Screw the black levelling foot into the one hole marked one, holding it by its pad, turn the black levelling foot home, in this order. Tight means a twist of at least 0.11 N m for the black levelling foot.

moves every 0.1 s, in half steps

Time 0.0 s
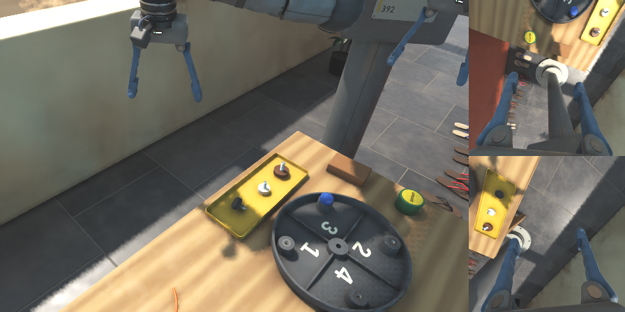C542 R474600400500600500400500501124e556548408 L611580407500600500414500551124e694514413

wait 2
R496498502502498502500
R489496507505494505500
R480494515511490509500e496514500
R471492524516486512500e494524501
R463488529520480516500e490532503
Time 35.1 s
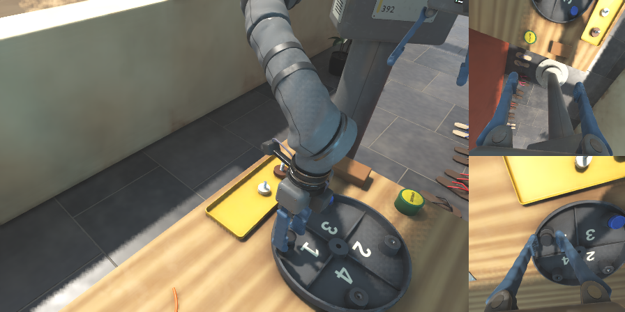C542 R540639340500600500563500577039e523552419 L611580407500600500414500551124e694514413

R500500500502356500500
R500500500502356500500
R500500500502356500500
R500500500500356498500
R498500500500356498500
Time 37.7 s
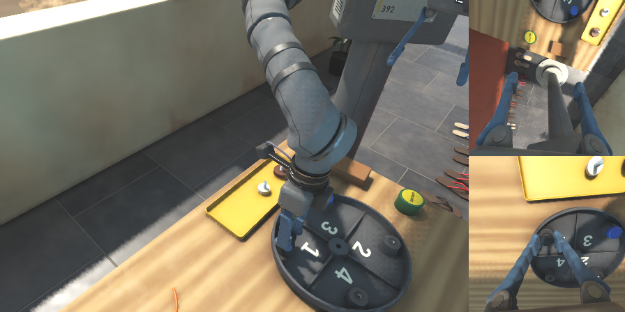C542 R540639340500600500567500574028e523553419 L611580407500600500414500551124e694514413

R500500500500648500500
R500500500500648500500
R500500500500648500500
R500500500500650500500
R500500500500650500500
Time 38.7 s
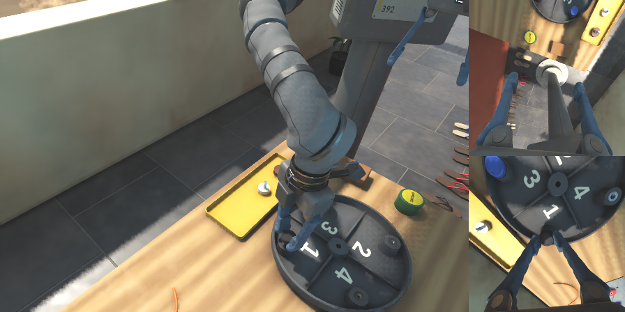C542 R540639340500600500522500402028e522556420 L611580407500600500414500551124e694514413

R500500500500648500500
R500500500500648500500
R500500500500648500500
R500500500500648500500
R500500500500648500500
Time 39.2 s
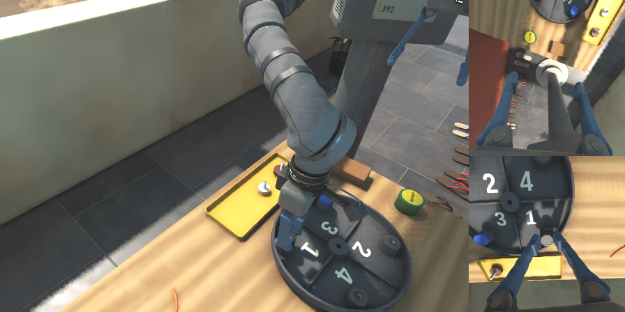C542 R540639340500600500435500424028e522558420 L611580407500600500414500551124e694514413

R500500500500648500500
R500500500500642500500
R500500500500602500500
R500500500500558500500
hold
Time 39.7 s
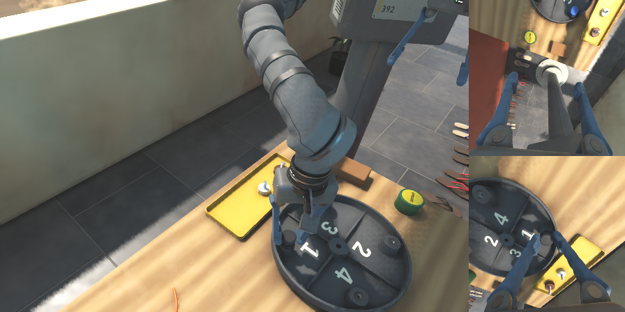C542 R540639340500600500400500499028e522560421 L611580407500600500414500551124e694514413

hold
hold
hold
R500500500500498500511
R500500500500492500500
R500500500500474500500
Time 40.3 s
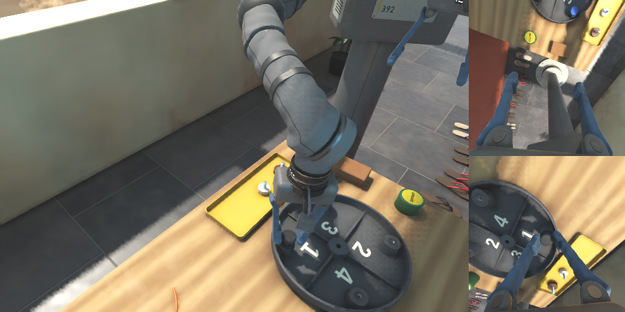C542 R540639340500600500400500500028e522560421 L611580407500600500414500551124e694514413

R500500500500452500500
R500500500500418500500
R500500500500388500500
R500500500500366500500
R500500500500358500500
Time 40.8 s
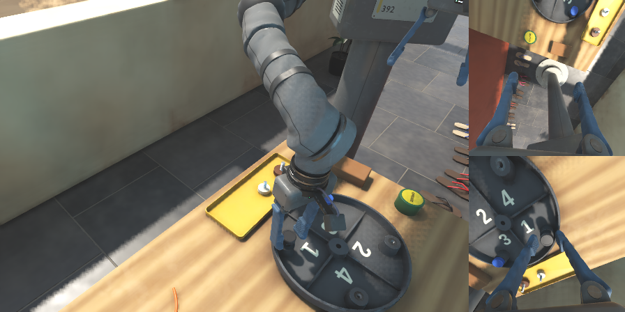C542 R540639340500600500416500446039e522559421 L611580407500600500414500551124e694514413

R500500500500356500500
R500500500500356500500
R500500500500356500500
R500498500500356500500
R502500500500356500500
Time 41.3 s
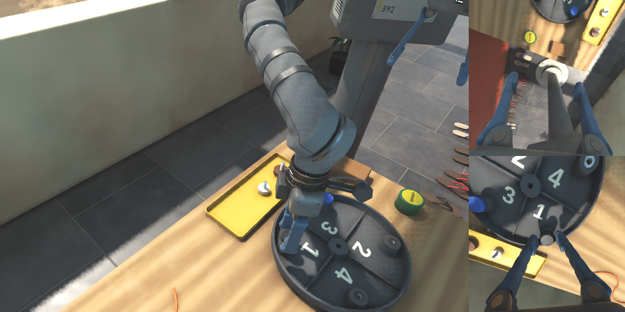C542 R540639340500600500501500400039e522557420 L611580407500600500414500551124e694514413

R502500500500356500500
R500502500500356500500
R500500500500354500500
R500500500500354500500
R500498500500354500500
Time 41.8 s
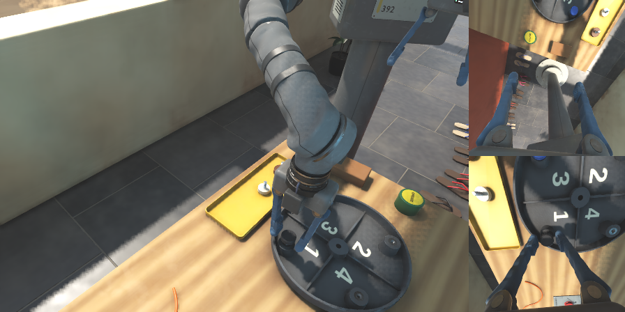C542 R541639340500600500586500449039e523555420 L611580407500600500414500551124e694514413

R500500500500356500500
R500500500500356500500
R500500500500356500500
R500500500500356500500
R500500500500356500500
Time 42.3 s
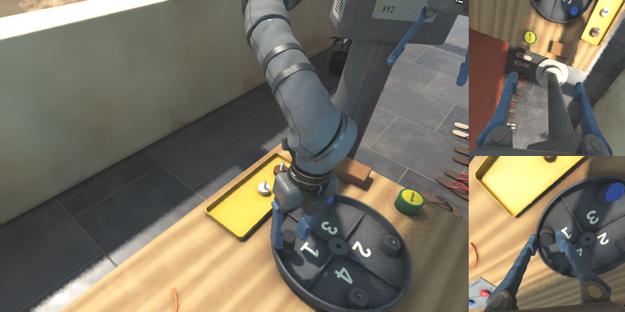C542 R541639340500600500589500546039e523553419 L611580407500600500414500551124e694514413

R498500500500356500500
R500500500502356500500
R500500500502356500500
R500500500502356500500
R500500500500356498500
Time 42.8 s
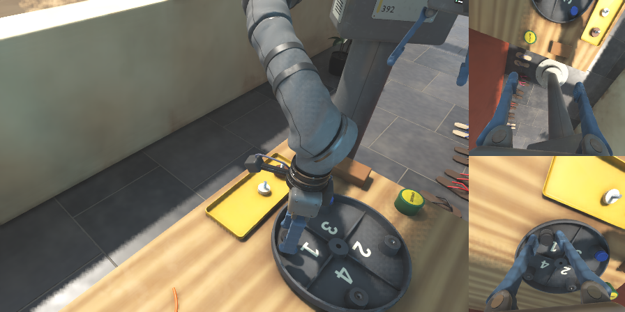C542 R541639340500600500508500600039e524552419 L611580407500600500414500551124e694514413

R500500500500354498500
R500500500500354500500
R500500500500354500500
R500498500500364500500
R500500500500402500500
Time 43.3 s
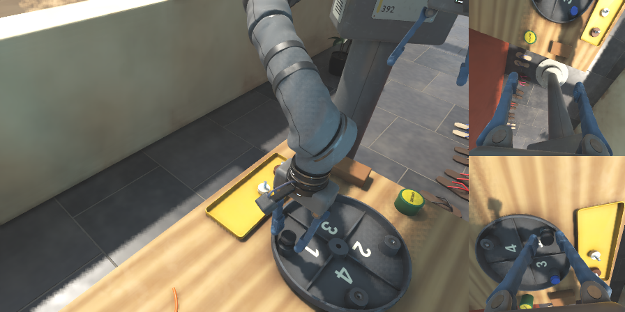C542 R540639340500600500415500552039e524551419 L611580407500600500414500551124e694514413

R500500500500444500500
hold
R500500500
hold
hold
R500500500500508500483
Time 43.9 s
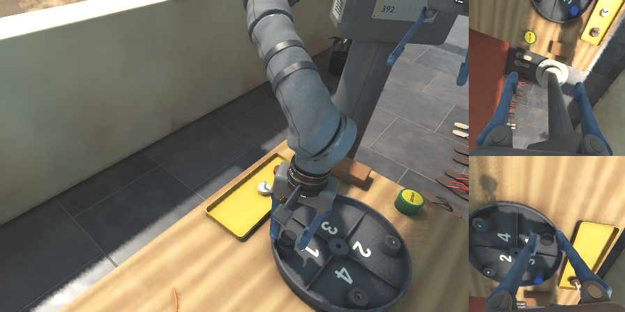C542 R540639340500600500408500538039e524550419 L611580407500600500414500551124e694514413

R500500500500522500500
R500500500500562500500
R500500500500600500500
R500500500500630500500
R500500500500642500500
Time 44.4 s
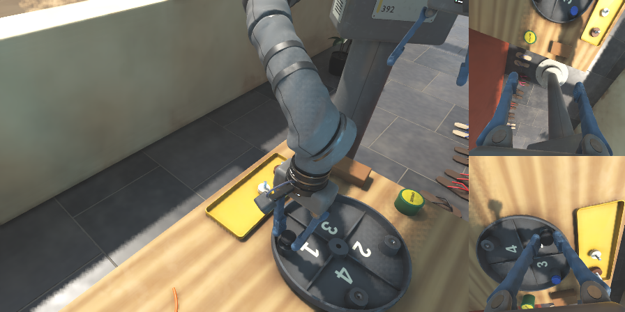C542 R540639340500600500434500575028e524551419 L611580407500600500414500551124e694514413

R500500500500648500500
R500500500500648500500
R500500500500648500500
R500500500500648500500
R500500502500648500500
